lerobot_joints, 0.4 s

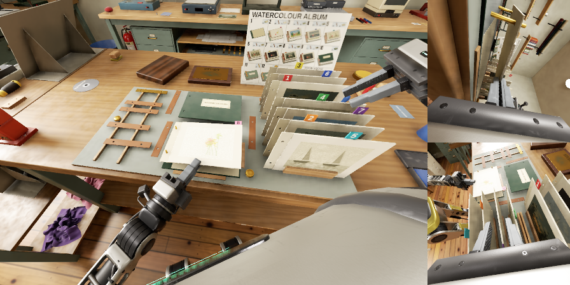R joints 68 119 -69 108 -36 76 -78, 282 -427 224, 33 63 -71, 88 -47 0, 30. L joints -7 26 -48 119 14 -2 -89, 331 -54 56, 60 -80 3, 2 6 100, 3. Torso joints 427. Base. Head -20 52. Camera 111 -26 433, 58 -21 -79, -34 -94 0
{"right_j1.pos": 68.4, "right_j2.pos": 119.5, "right_j3.pos": -69.0, "right_j4.pos": 108.2, "right_j5.pos": -35.6, "right_j6.pos": 75.9, "right_j7.pos": -78.0, "right_grip.pos": 28, "left_j1.pos": -7.3, "left_j2.pos": 26.2, "left_j3.pos": -47.8, "left_j4.pos": 119.1, "left_j5.pos": 14.0, "left_j6.pos": -2.4, "left_j7.pos": -89.2, "left_grip.pos": 3, "t1.pos": 427.1, "forward.pos": 0.0, "left.pos": 0.0, "turn_left.pos": 0.0, "pan.pos": -20.0, "tilt.pos": 51.9}

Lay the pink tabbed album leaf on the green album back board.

{"right_j1.pos": 68.4, "right_j2.pos": 119.5, "right_j3.pos": -69.0, "right_j4.pos": 108.2, "right_j5.pos": -35.6, "right_j6.pos": 75.9, "right_j7.pos": -78.0, "right_grip.pos": 28, "left_j1.pos": -7.2, "left_j2.pos": 26.2, "left_j3.pos": -48.3, "left_j4.pos": 117.2, "left_j5.pos": 13.7, "left_j6.pos": -0.3, "left_j7.pos": -89.1, "left_grip.pos": 0, "t1.pos": 427.1, "forward.pos": 0.0, "left.pos": 0.0, "turn_left.pos": 0.0, "pan.pos": -20.0, "tilt.pos": 51.9}
